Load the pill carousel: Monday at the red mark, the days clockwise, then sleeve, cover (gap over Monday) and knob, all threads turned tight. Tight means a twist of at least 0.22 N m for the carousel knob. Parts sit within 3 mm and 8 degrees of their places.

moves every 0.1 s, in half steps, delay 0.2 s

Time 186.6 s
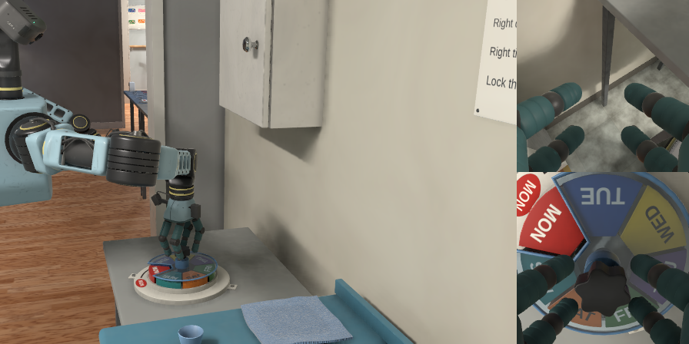C515 R457640578499600500552500585034t519475631i519525631m481525631r481474631e445566505 L397626699574564479473500404029t519523631i519477631m481478631r481522631e289557701

Rt500505500i500495500m500494500r500506500
R498498500500502500500t500502499i500498499m500498499r500502499
R498498500500506500500t500506499i500493498m500492498r500508498
R498500498500530500500t500508497i500489496m500488495r500511496
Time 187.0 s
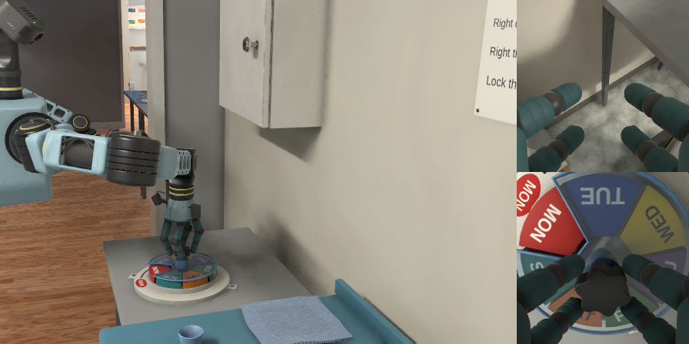C515 R457640578499600500553500585023t519481631i519521631m481521631r481479631e445566505 L397626699574564479473500404029t519523631i519477631m481478631r481522631e289557701

R498500498500560500500t500506498i500492498m500490497r500509497
R498498498498596500500t500505498i500493498m500490497r500509497e502494502
R498498498498624500500m500491497r500508497
R498498498498644500500m500490497
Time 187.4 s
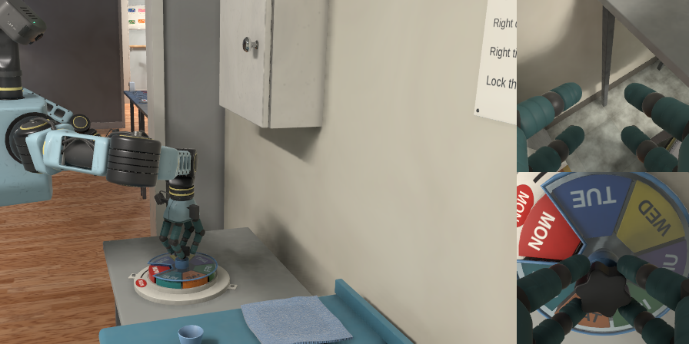C515 R457640578499600500572501569018t519484630i519518630m481520631r481481630e445567505 L397626699574564479473500404029t519523631i519477631m481478631r481522631e289557701

R498498498500652498500t499505498i500492497m500489496r500509497
R498498498500656498500t499506498i500491497m500488496r500510497
R498498498500656500500e500498502
R498498498500658500500r500511497
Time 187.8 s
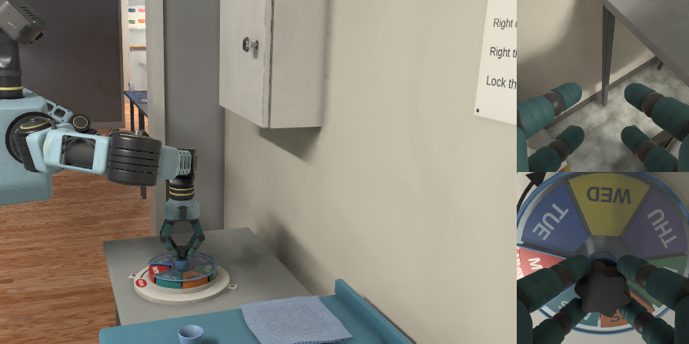C515 R457640579500600500600500499017t519484630i519518630m481520631r481481630e445567505 L397627699574564479473499404029t519523631i519477631m481478631r481522631e289556701

R496498497500658500500
R496498497498658500500
R496498497500658500500
R496498497500656500500e500498500
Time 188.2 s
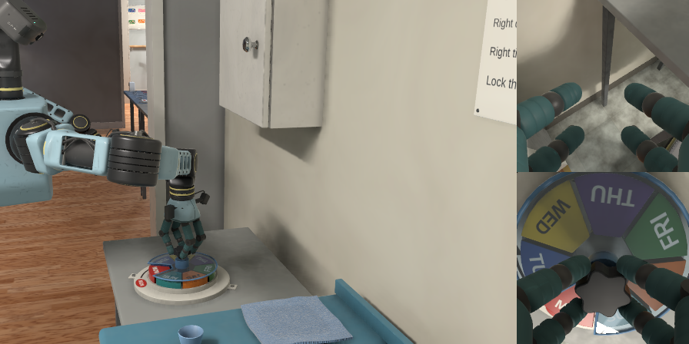C515 R457640579500600500558500418017t519484630i519517630m481520631r481481631e445567505 L397626699574564479473499404029t519523631i519477631m481478631r481522631e288557701

R496498497500656500500t500505499i500492498m500489496r500509497
R494498497498656500500
R494498499498658500500
R494498499498658500500i500494498m500490497r500508497
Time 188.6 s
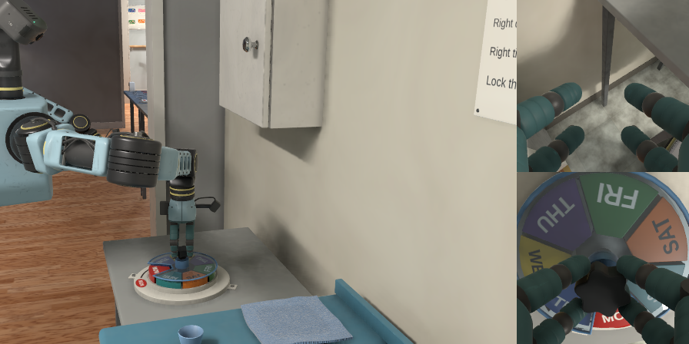C515 R457640578500600500488500401017t519484630i519517630m481520631r481481631e445567505 L397626699574564479473500404029t519523631i519477631m481478631r481522631e289556701

R496498499500658500500t499504498m500491497r500507497e500498500
R496498499500658500500t499503499i500495499m500492498r500507498
R496498501500658500500i500496499r500506498
R496498501500658500500t500505499i500494498m500491497r500508498
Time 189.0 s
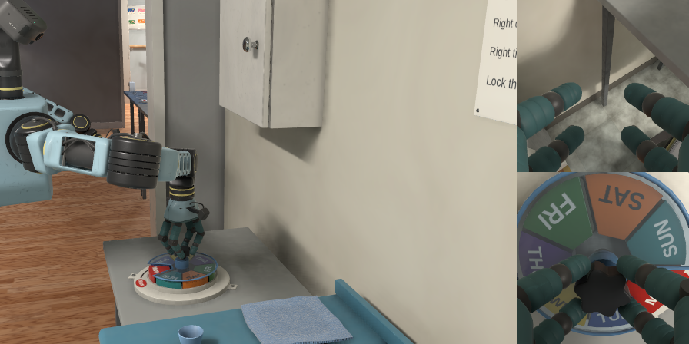C515 R457640578500600500418500443018t519483630i519517630m481520631r481480630e445567505 L397626699574564479473500404029t519523631i519477631m481478631r481522631e289556701

R496500501500656500500t500505498r500509497e501498504
R498500502500656500500
R498498502500656500500r500508497
R498498502500658500500
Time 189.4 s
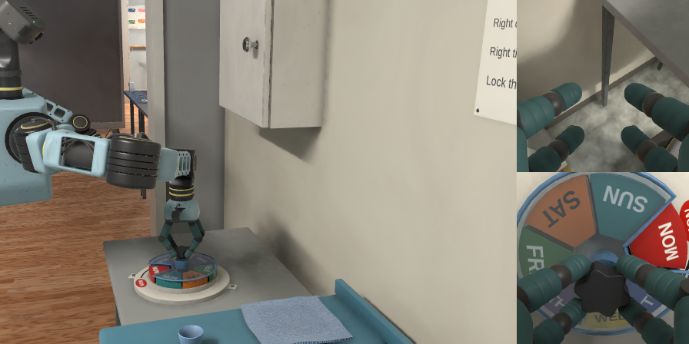C515 R457640578500600500405500532017t519484630i519517630m481520631r481480630e445567505 L397626699574564479473500404029t519523631i519477631m481478631r481522631e289557701

R498498502500654500500t500506498i500493497m500489496r500510497
R498498500500640500500i500492497r500511497e500498500
R500498500500616500500m500488496r500512496
R500498500500578500500t499507498i500492497
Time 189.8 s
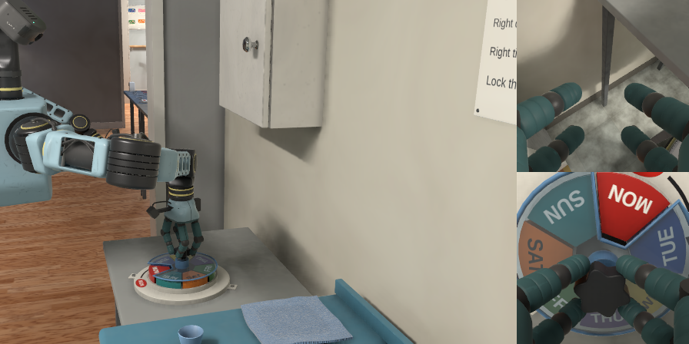C515 R457640578500600500450500586017t519484630i519517630m481519631r481480630e445568505 L397626699574564479473500404029t519523631i519477631m481478631r481522631e289557701

R500498500500544500500
Rt499506498
hold
hold
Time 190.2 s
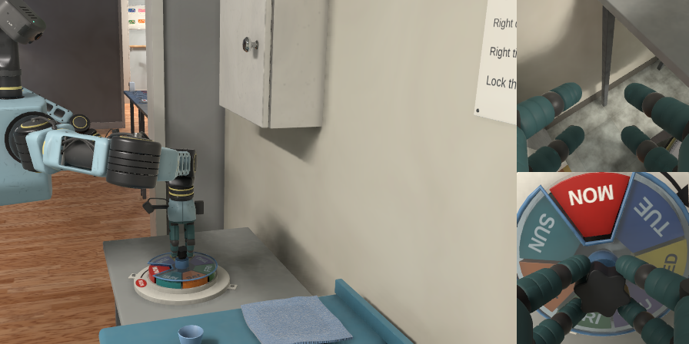C515 R457640578500600500482500598017t519484630i519517630m481519631r481480630e445567505 L397626699574564479473500404029t519523631i519477631m481478631r481522631e289556701

Ri500493498m500489497r500510497
Rt500504499i500495499m500492498r500508498
Rt500501499i500498499m500497499r500503499
Rt500499500i500501500m500501500r500499500
R500498500500498500500t500497500i500503500m500503500r500497500
Rt500495500i500505500m500505500r500495500
Rt499490500i500509500m500508500r500492500
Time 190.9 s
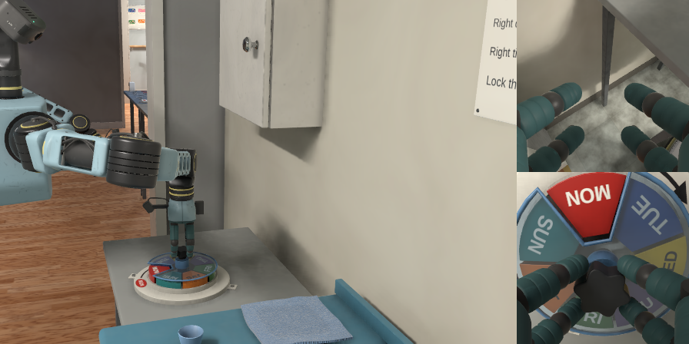C515 R457640578499600500483500598022t519481630i519519630m481522631r481478631e445567505 L397626699574564479473500404029t519523631i519477631m481478631r481522631e289556701

R498500498t499490500m500505500r500494500
Rt499494501i500505501r500498500
Rt500499501
hold
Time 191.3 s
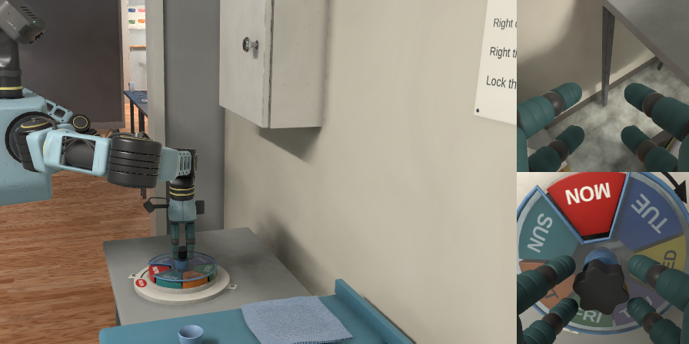C515 R457640578499600500482500598039t518471631i519527630m481527631r481472631e445567505 L397627699574564479473500404029t519523631i519477631m481478631r481522631e289556701

hold
R498500498500472500500
R498500498500440500500
R498498498502402500500
R498498500502374500500
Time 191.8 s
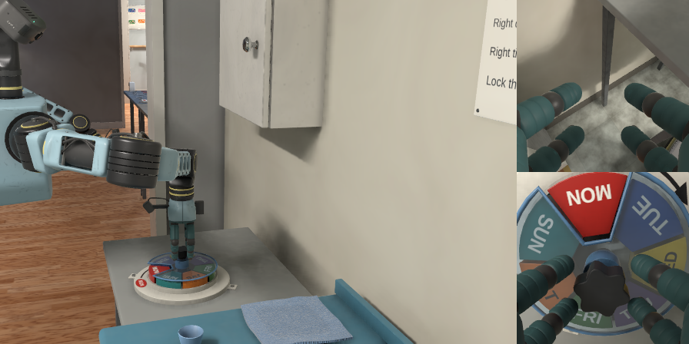C515 R457640578499600500476500597039t519472631i519528631m481527631r481472631e445567505 L397626699574564479473500404029t519523631i519477631m481478631r481522631e289556701

R500498500502356500500e500494502
R500500500500346500500
R500500500500344500500
R498498498500342500500
